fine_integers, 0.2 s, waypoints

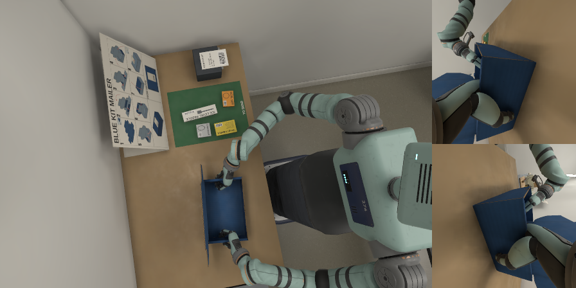R 480 -125 24, 55 -6 -84, 10 99 0, 7, tips 12 33 103, 17 51 104, 4 53 104. L 502 108 23, 57 -4 -82, 9 100 1, 5, tips 11 -28 104, 17 -45 104, 3 -46 105. Base. Camera 516 -93 1209, -5 -15 -99, -98 18 2
48032,-12537,2378,1290,25584,-418,669,1151,3301,10307,1722,5133,10376,399,5328,10360,50241,10817,2310,1232,25352,-240,504,1140,-2796,10411,1729,-4535,10416,328,-4586,10479,0,0,0

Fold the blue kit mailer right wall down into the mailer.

48527,-12375,2520,1114,25471,-385,0,1392,4244,9991,1720,4957,10276,400,5258,10294,50560,10903,2550,1175,25321,-226,0,1334,-4119,10004,1716,-3981,10164,351,-4274,10328,-7,-9,0
